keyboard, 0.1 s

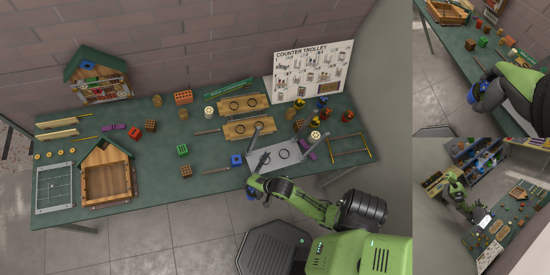R 196 1235 250, -2 98 -22, -65 15 74, 45, tips 15 15 124, 24 75 125, 7 75 126, -10 37 59. Base. Camera 1381, -1 92 38, 100 1 0

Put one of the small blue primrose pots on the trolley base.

> x15 B -14 0 -0.5
